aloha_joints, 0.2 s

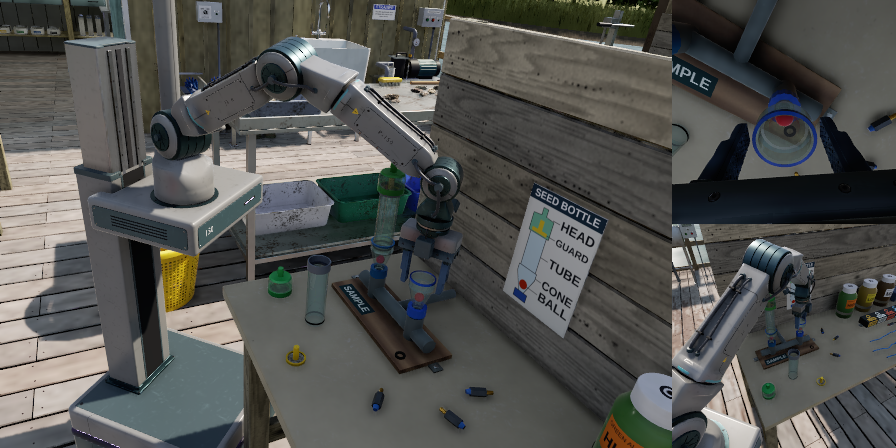R joints 18 53 17 71 -16 59 -80, 689 -101 154, 0 0 -100, 98 -17 0, 65. Torso joints 536. Camera 760 -965 701, -26 85 -46, 94 33 8
[0.319, 0.918, 0.290, 1.235, -0.271, 1.025, -1.393, 0.59, 0.536]

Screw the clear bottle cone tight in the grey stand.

[0.347, 0.925, 0.343, 1.235, -0.321, 1.032, -1.606, 0.59, 0.536]
